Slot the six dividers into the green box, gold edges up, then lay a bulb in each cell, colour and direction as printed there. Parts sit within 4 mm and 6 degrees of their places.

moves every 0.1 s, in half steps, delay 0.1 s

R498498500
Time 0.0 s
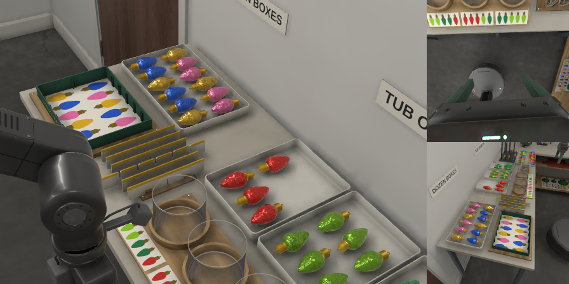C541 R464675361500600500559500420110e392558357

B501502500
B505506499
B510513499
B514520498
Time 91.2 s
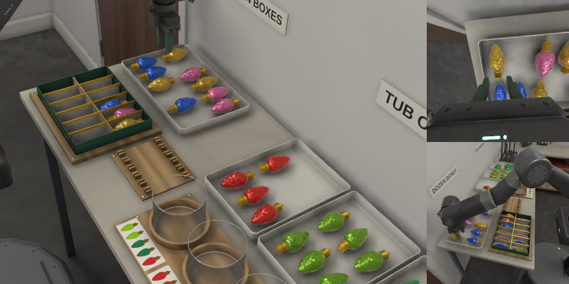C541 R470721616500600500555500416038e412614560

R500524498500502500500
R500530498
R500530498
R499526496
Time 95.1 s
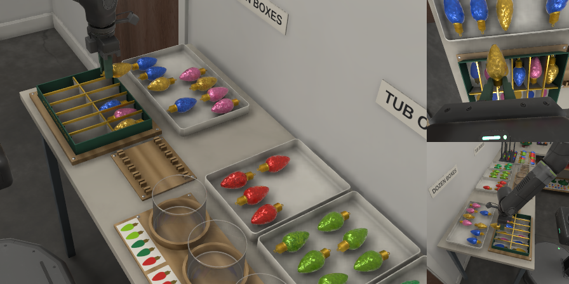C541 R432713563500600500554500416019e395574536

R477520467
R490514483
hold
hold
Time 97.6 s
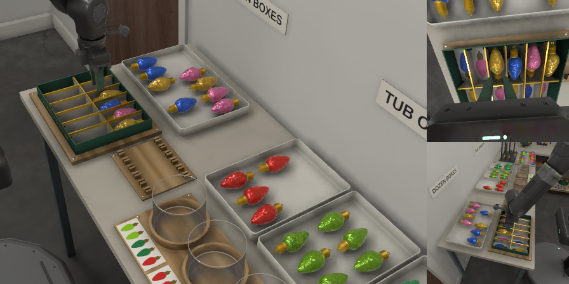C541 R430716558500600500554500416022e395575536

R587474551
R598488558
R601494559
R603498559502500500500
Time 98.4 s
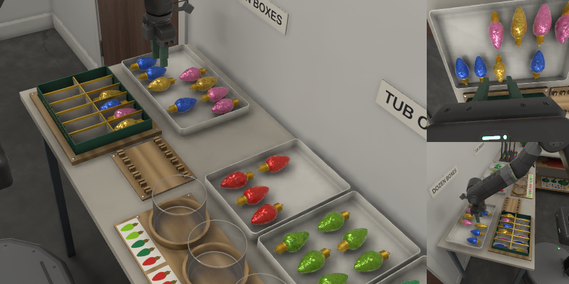C541 R472711583500600500554500416038e413590542

R596502554
R587506551
R577512546
R559522533
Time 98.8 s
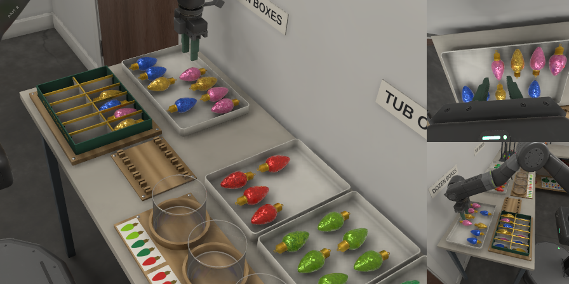C541 R490712593500600500554500416038e423608548

R537530521
R517528510
R504520503
R500512500
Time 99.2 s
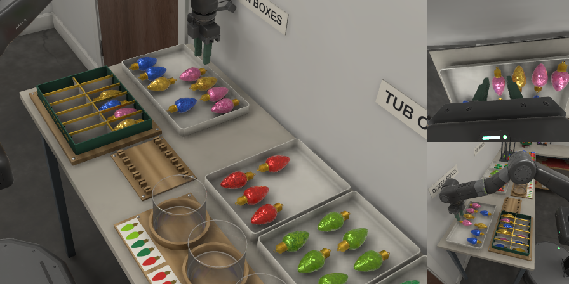C541 R499719599500600500554500416038e429622551

R498508498
hold
hold
hold
R500512500
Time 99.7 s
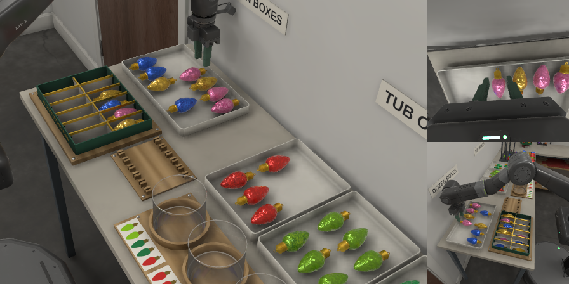C541 R499720599500600500554500416038e429624551

R500526500
R500534500
R498530498
R498526498
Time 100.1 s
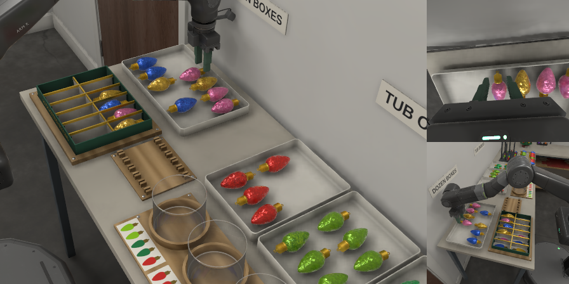C541 R500726599500600500554500416038e430627552

R498520498
R500510498
hold
R500498498
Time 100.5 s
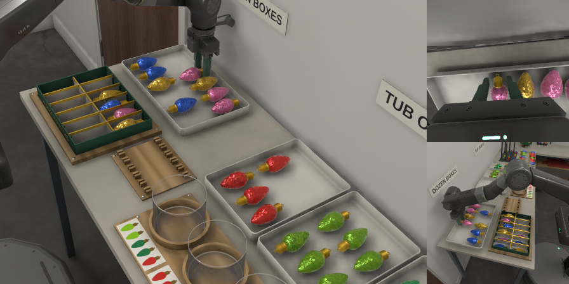C541 R500730599500600500554500416038e430630552

R498498498500498500479
hold
R498498498500500500500
hold
hold
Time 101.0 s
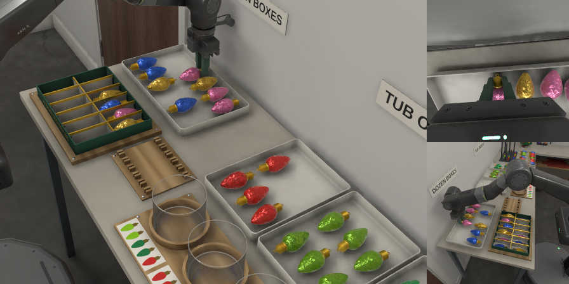C541 R499730599500600500555500416019e430630552

hold
R500484498
R500466498
R500448498
R496438497
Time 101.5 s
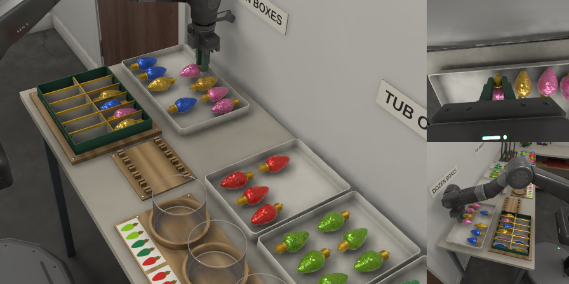C541 R500725599500600500554500416019e430628552

R474440489
R449450480
R419466470
R398480461
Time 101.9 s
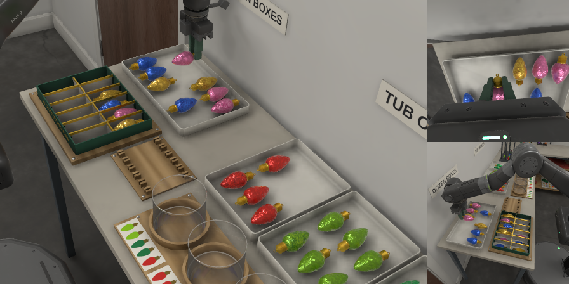C541 R494715597500600500554500416019e425614550

R385488455
R381494453
R381498453
R381500453
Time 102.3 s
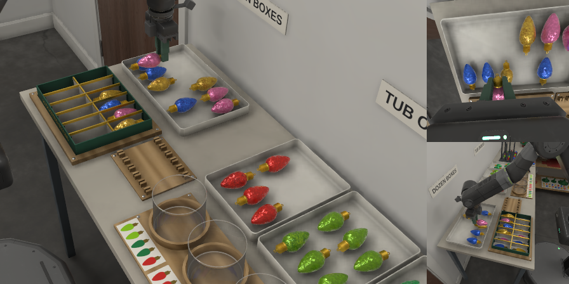C541 R467712587501600500554500416019e413594545

R387502456
R396504459
R410506463
R423510468
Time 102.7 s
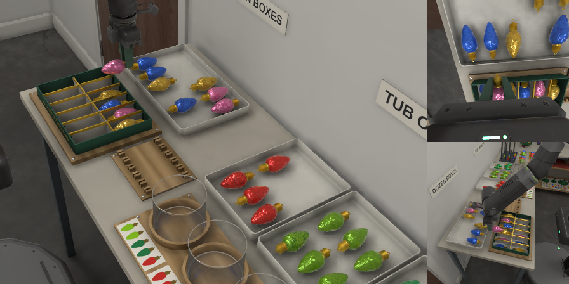C541 R444713578501600500554500416019e401582542

R447516477
R468520486
R485512494
hold
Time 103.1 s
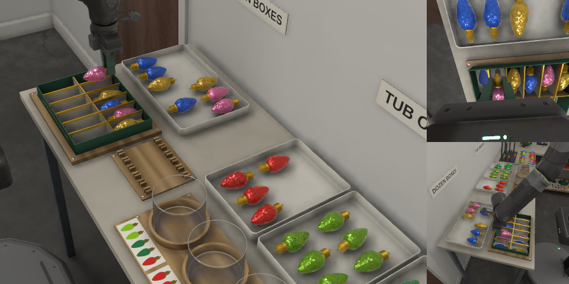C541 R434717574500600500554500416019e395579542

R500498498
hold
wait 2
R500512498500502500500
R500526498
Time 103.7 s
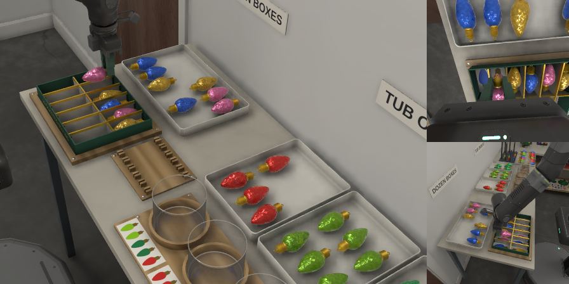C541 R433717574500600500554500416019e395580543

R500536498
R500536498
R498534498
R498530498
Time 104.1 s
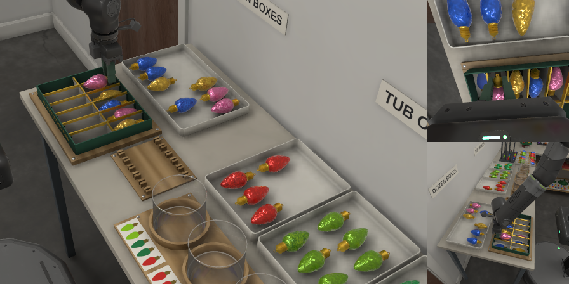C541 R434724574500600500554500416019e398584547

R500524498
R500516498500500500503
R500508498
hold
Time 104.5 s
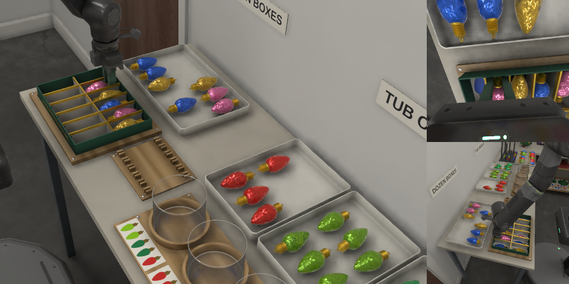C541 R433730574500600500554500416019e399588550

hold
hold
hold
hold
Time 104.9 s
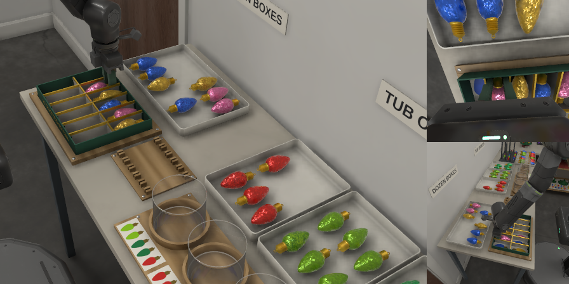C541 R433730574500600500554500416022e400589550

R500484498
R500470498
R497452496
R500440500
R508434517
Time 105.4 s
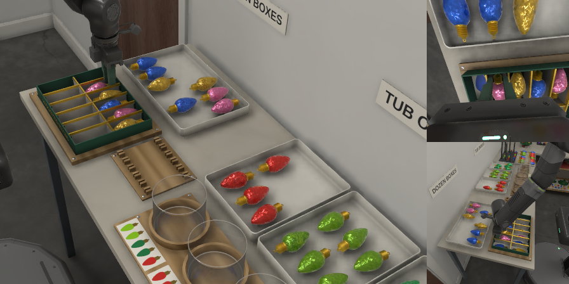C541 R433724574500600500554500416022e398584547

R521440538500500500516
R535458564
R545480583
R546498589
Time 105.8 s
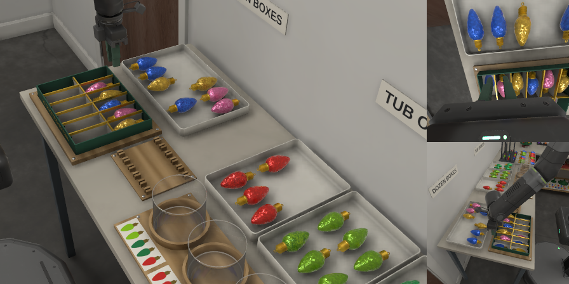C541 R438712582500600500554500416026e396581544

R543512581
R529524555
R516532530
R506530511
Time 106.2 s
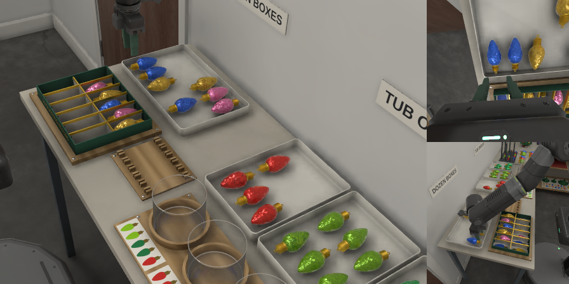C541 R447715599500600499554499416038e400591552

R500522502
R500512498
R499506496
R499504496
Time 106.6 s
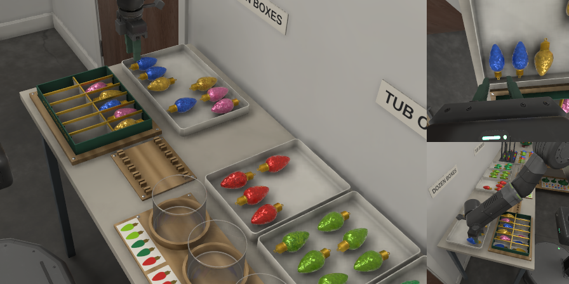C541 R448720601500600500554500416038e401595555

hold
R500498498
hold
R500500498
R500512498
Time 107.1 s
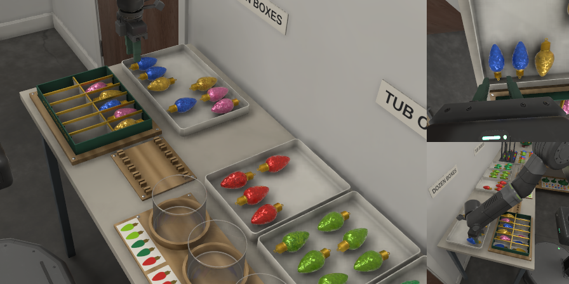C541 R448721601500600500554500416038e401596555

R500526498500498500500
R500532498
R500528498
R499524496
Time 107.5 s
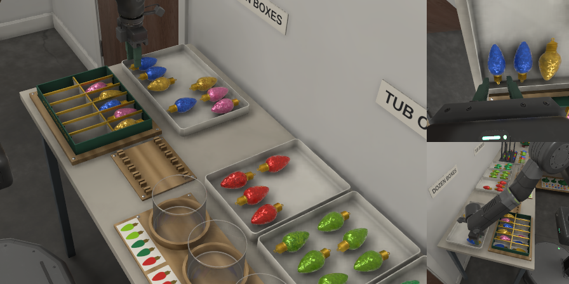C541 R448726601500600500555500416038e403599557

R500520498
R500510498
hold
hold
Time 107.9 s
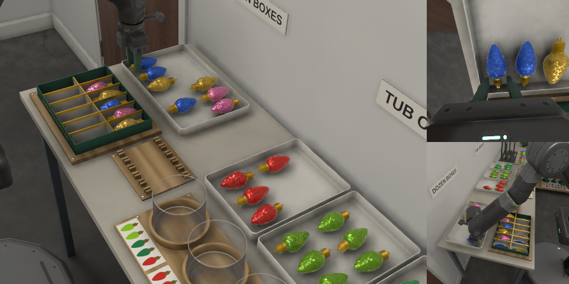C541 R448730601500600500554500416038e403602558

R500498498502500500479
hold
R500498498500500500500
hold
hold
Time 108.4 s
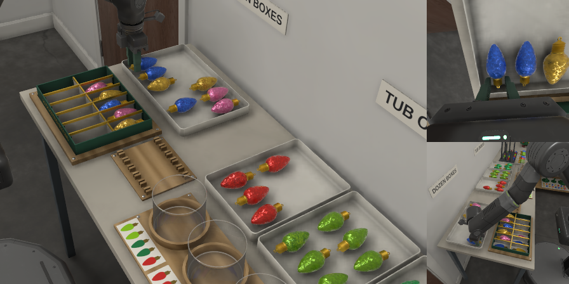C541 R448730601500600500554500416019e404602558

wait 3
R498484498
R498468498
R500448498
R497438494
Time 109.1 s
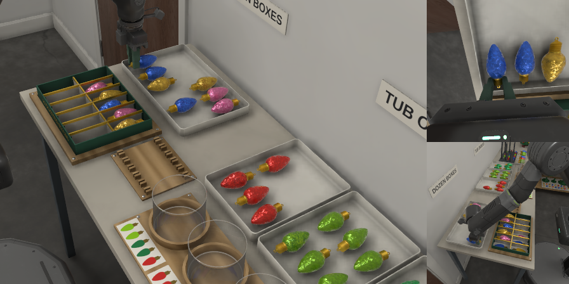C541 R448727601500600500554500416019e403600557

R482440482
R460450469
R435466452
R417480436
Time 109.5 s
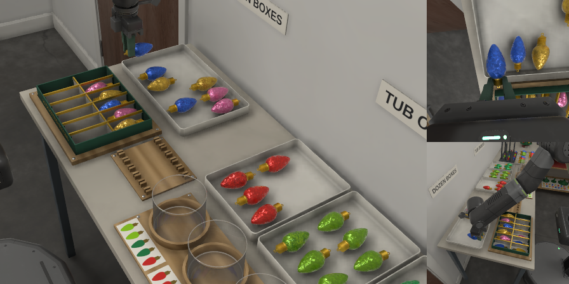C541 R443715598500600500554500416019e398589551

R410492431
R413498433
R422506440
R435510448
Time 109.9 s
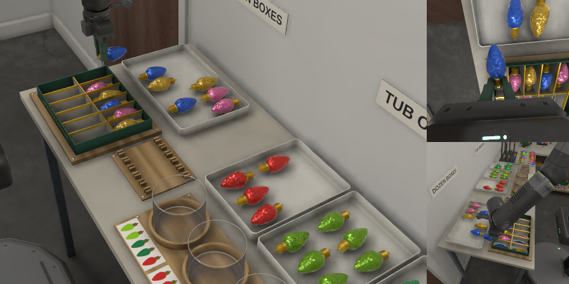C541 R425713584500600500555500416019e388578545

R455516464
R473520477
R489516489
hold
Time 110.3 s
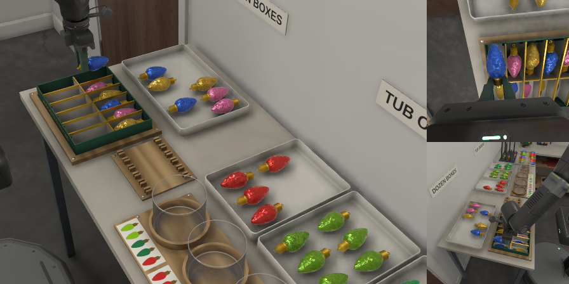C541 R414716576500600500555500416019e383576544

R500498498
hold
R500500498
R500512498500502500500
R500524498
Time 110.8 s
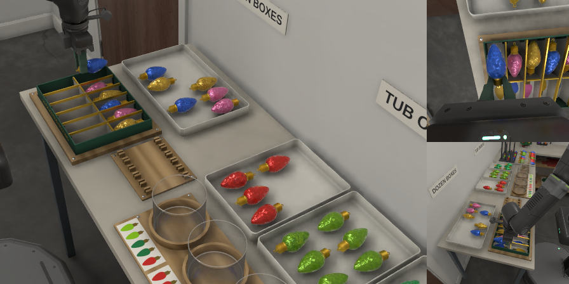C541 R414717576500600500554500416019e384577545

R500534498
R500538498
R500534498
R500528498
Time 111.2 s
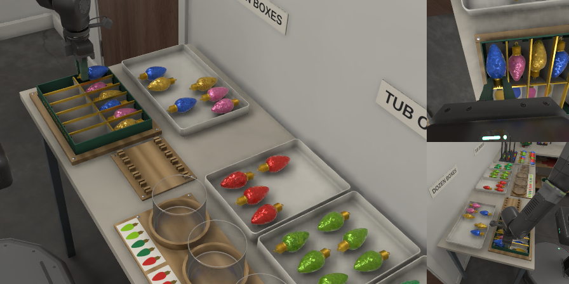C541 R414724576500600500554500416019e386581550

R499522496
R500516498500500500503
R500508498
hold
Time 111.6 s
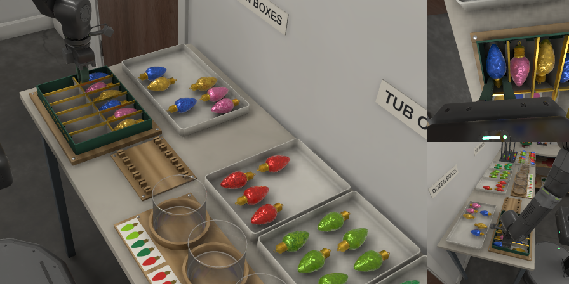C541 R414730576500600500554500416019e387585553

hold
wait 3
R500484498
R500468498
R499452496
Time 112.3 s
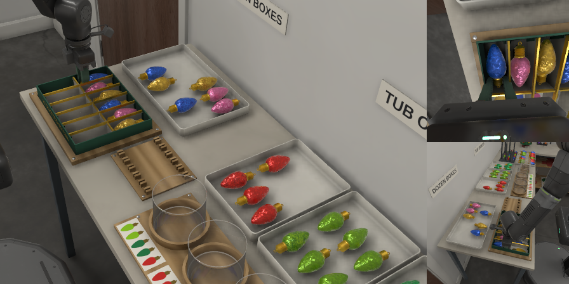C541 R414730576500600500554500416022e387585553

R504442497
R524438501
R553444505500500500516
R586460509
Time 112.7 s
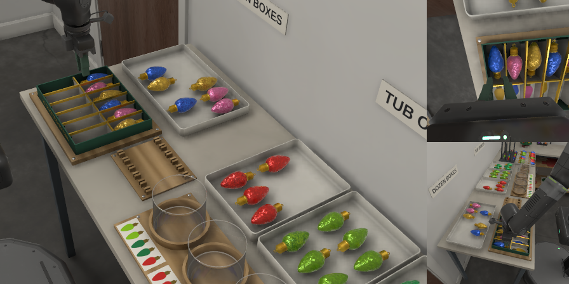C541 R416717576500600500554500416022e385577545

R608476512
R621488514
R625494516
R625500514
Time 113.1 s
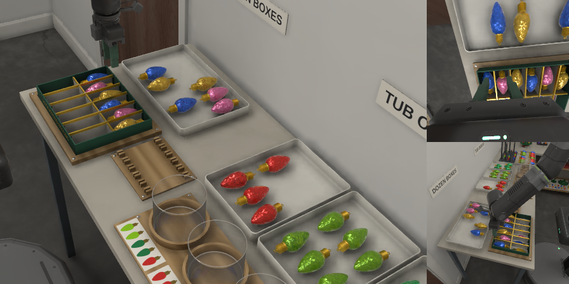C541 R438711579500600500554500416038e396579542

R621502512
R610506512
R598512511
R576522508
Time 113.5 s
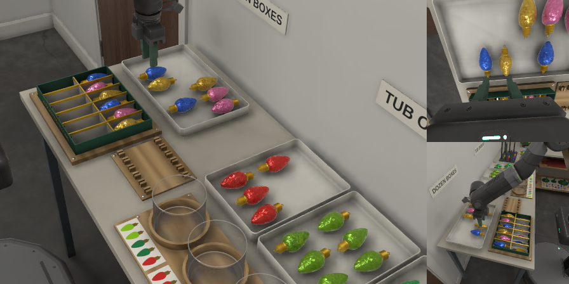C541 R465712583499600500554500416038e410590543

R551530505
R525528503
R508524499
R500516498
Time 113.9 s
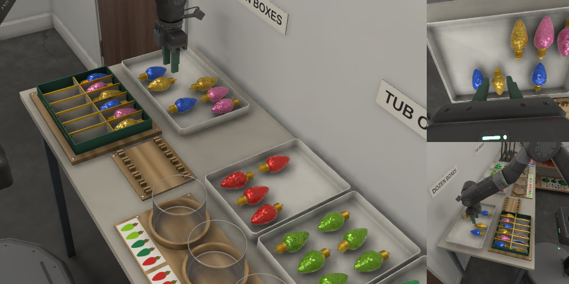C541 R477718584500600499554500416038e418599545

R498508498
hold
hold
hold
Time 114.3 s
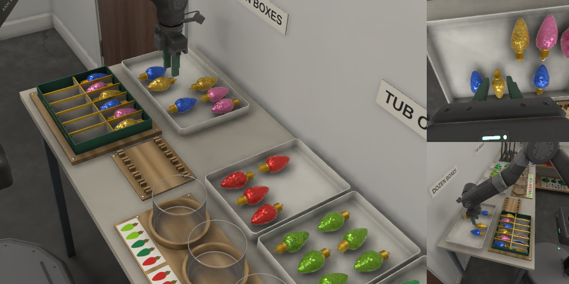C541 R477720584500600500554500416038e419600546

R500514500
R498528500
R498532500
R498530498502498500500
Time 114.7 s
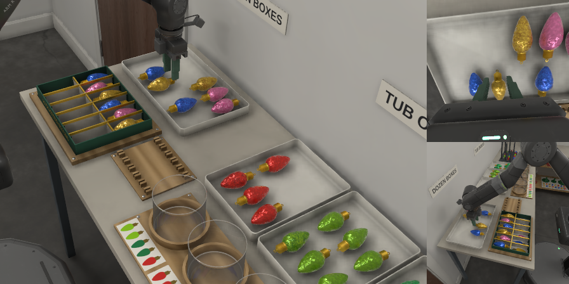C541 R477725584500600499554500416038e420602547

R500526498
R500520498
R500510500
hold
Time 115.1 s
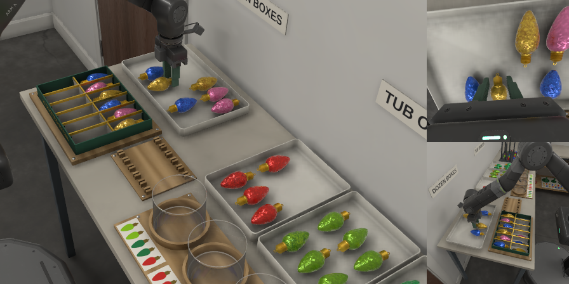C541 R477730584500600500555500416038e421606548

R498498498
R498498498500500500479
R500498498
hold
